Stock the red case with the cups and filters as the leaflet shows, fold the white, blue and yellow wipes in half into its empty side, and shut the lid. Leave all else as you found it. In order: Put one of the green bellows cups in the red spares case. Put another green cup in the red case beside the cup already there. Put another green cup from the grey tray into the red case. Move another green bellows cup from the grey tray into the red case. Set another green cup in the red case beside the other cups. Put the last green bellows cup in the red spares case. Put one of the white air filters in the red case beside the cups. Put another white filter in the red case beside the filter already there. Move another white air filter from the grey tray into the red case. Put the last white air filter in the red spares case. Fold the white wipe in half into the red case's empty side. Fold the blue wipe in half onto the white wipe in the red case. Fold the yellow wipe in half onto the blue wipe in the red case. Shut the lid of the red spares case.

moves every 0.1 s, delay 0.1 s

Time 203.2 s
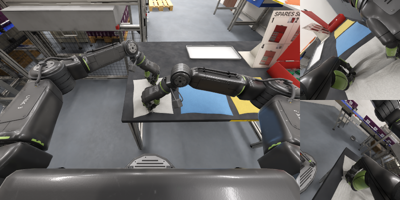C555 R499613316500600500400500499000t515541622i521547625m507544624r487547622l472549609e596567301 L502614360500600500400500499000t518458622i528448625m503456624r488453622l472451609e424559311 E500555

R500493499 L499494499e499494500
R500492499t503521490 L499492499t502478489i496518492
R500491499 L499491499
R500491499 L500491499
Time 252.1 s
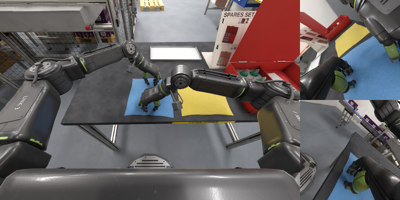C554 R499613314500600500400500500024t515526625i521564625m504566626r488564622l472566609e596568300 L501614358501600500400501500022t515471624i521433626m504435625r488436621l472434609e421560311 E500555

Rt503528490i499486496 Li499516495r500504500l500504500
R499500499t502515494m500494498r500497500l500498500 Lt501488495i500509497m500505498r500503500l500503500
Rt501508497i500493498m500497500r500497500l500498500 Lt500494498i500507498m500503499r500502500
Rt500504499i500494499m500498500l500497500 Lt500497500i500506499m500502500r500502500l500502500
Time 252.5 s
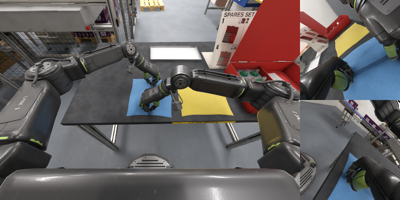C555 R499614314500600500400500500000t516545620i520558623m505559623r488560622l472562609e596569300 L501614358500600500400500500000t517455619i521442624m504440624r488440621l473438609e422560311 E500555

Rt500501500i500496499m500499500r500498500 Lt499501501i500504499m500501500r500502500l500502500
Rt500498502i500497500m500499501r500498500l500497500 Lt499503502i500503500r500502500l500502500
Rt499496502i500498500m500500501r500498500 Lt499505502i500502500m500501501r500502500l500502500
Rt499495502i500499500r500498500 Lt499505502i500501500m500500501
